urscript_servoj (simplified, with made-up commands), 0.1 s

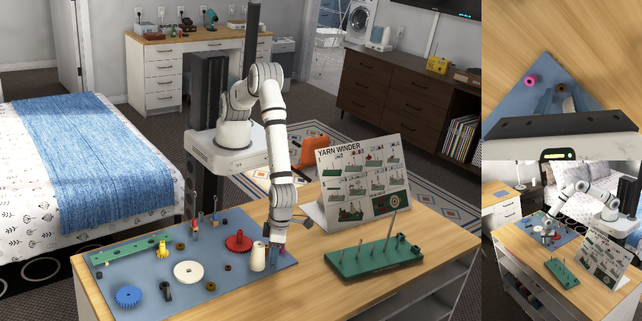R joints 20 51 90 0 39 -69, 623 -201 899, 0 0 -100, 76 -65 0, 38. Torso joints 594. Base. Camera 1436 -959 1811, -71 52 -47, 56 83 8
servoj([0.3435, 0.8922, 1.5657, 0.0035, 0.6872, -1.2069])
rq_move(168)
set_torso([0.594])
set_base([0.000, 0.000, 0.0000])

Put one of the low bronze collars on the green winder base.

servoj([0.3435, 0.9170, 1.5617, 0.0038, 0.6652, -1.2072])
rq_move(169)
set_base([0.000, 0.000, -0.0006])
